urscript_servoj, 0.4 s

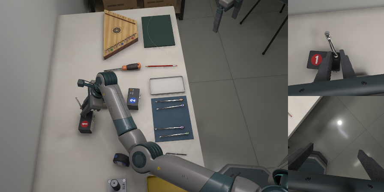R joints 98 39 -83 70 -88 103 -148, 722 -334 212, 0 0 -100, 0 -100 0, 128. L joints 70 25 -46 53 20 -93 -110, 858 451 71, 29 48 -83, 86 -52 0, 22. Torso joints 628. Camera 228 550 1126, 41 -30 -86, -64 -77 -4
servoj([1.7077, 0.6730, -1.4471, 1.2285, -1.5420, 1.8018, -2.5757]) # right
rq_move(0) # right
servoj([1.2132, 0.4302, -0.8043, 0.9296, 0.3501, -1.6295, -1.9150]) # left
rq_move(211) # left
set_torso([0.628])

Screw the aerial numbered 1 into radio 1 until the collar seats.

servoj([1.7081, 0.6744, -1.4465, 1.2312, -1.5411, 1.8024, -2.5739]) # right
servoj([1.2892, 0.3211, -0.8131, 0.6897, 0.2708, -1.6531, -1.7552]) # left
